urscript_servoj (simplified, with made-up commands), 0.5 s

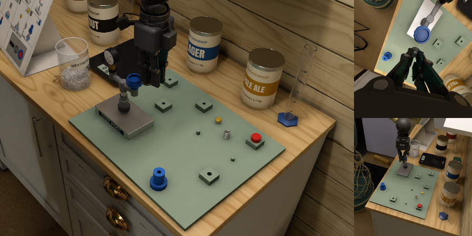R joints 149 -8 -27 97 23 -60 51, 738 -380 218, -1 0 -100, 99 13 -1, 9. Torso joints 594. Camera 123 -903 827, 60 43 -68, 63 -77 6
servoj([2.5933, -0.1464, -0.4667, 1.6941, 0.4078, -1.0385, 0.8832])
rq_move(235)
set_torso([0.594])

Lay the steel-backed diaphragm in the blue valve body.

servoj([2.6016, -0.1918, -0.4266, 1.7127, 0.4345, -1.0368, 0.9204])
rq_move(238)
